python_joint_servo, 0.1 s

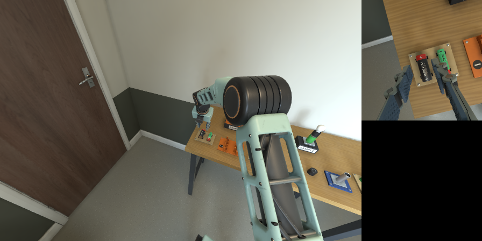R joints -39 48 2 79 -21 37 48, 583 391 103, 35 4 -93, 11 -99 0, 41. Torso joints 336. Base. Camera -9 179 699, 63 39 -67, 53 -85 0
arm.servo_j([-0.678, 0.838, 0.028, 1.376, -0.361, 0.650, 0.838])
arm.gripper.move(0.041)
torso.move(0.336)
base.move(0.000, 0.000, 0.000)

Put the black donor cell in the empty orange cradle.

arm.servo_j([-0.678, 0.834, 0.027, 1.383, -0.362, 0.644, 0.839])
